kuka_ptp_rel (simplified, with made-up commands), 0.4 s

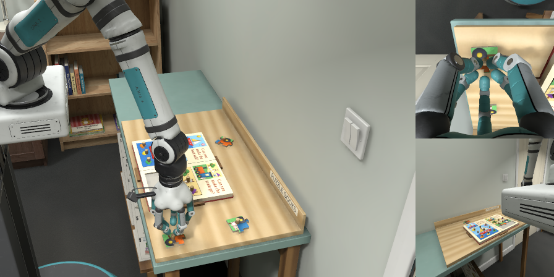R joints 43 42 115 0 23 -79, 396 -308 71, 0 1 -100, 81 59 0, 21, tips 0 -18 146, 17 -6 147, 11 15 146, -11 15 147, -18 -6 146. Torso joints 780. Base. Camera 229 -1215 911, 24 82 -53, 96 -27 1

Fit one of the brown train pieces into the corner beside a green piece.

PTP_REL {A1 0.01, A2 3.66, A3 -1.41, A4 0.08, A5 -2.26, A6 -0.09}
GRIP(16.3)
SET_thumb({thumb_x 0.0, thumb_y 3.4, thumb_z 0.0})
SET_index({index_x -3.5, index_y 2.0, index_z -0.4})
SET_middle({middle_x -2.3, middle_y -2.7, middle_z -0.1})
SET_ring({ring_x 2.3, ring_y -2.7, ring_z -0.2})
SET_little({little_x 2.0, little_y 0.6, little_z -0.1})
